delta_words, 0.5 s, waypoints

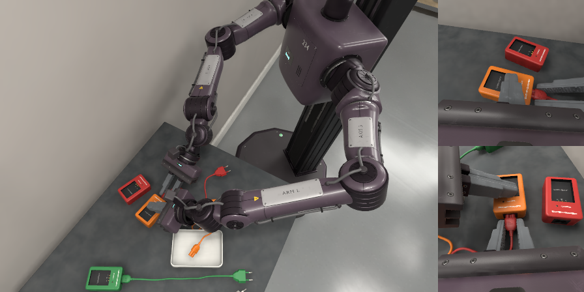R -116 838 375, -45 64 -62, -81 -1 58, 19. L -151 818 326, -77 55 32, 40 3 92, 0. Camera 854, 4 83 55, 100 -5 0

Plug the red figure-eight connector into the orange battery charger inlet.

R left 12 near 14 tipaway 0 close 19 L right 8 down 20 away 6 tipaway 1 tipright 3 open 1
